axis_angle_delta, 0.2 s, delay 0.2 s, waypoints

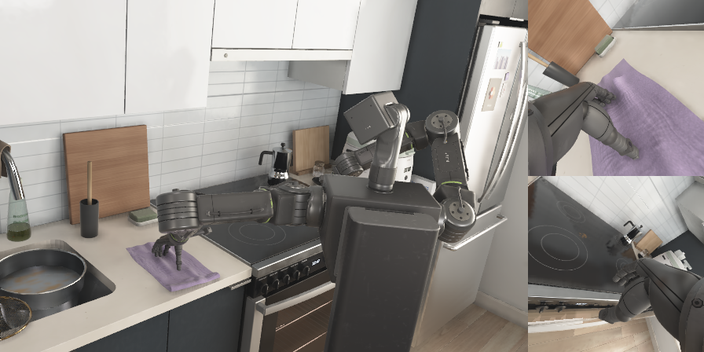R 436 62 1106, 9 -2 -100, 97 23 8, 54, tips 13 6 105, 18 72 106, 3 74 105, -10 73 102, -23 77 91. L 275 545 923, 1 1 -100, -78 -63 -2, 81, tips 13 11 103, 18 -88 105, 3 -90 105, -11 -90 102, -24 -88 86. Camera -1170 345 1739, 94 -4 -33, 0 -99 11

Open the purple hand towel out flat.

right position: -2.1 3.9 -2.4; rotation: -0.11 -0.35 0.93 20.9; gripper: 2.7; thumb: 0.1 2.3 -0.4; index: 0.0 -1.4 -0.2; middle: 0.0 -1.1 -0.1; ring: 0.0 -1.2 0.0; little: 0.0 -1.4 0.1
left position: 0.2 0.2 -0.7; rotation: 0.02 -0.02 -1.00 10.3; thumb: 0.0 0.0 0.1; index: 0.0 -0.2 0.0; middle: 0.0 0.0 0.0; ring: 0.0 0.1 0.0; little: 0.0 0.0 0.0
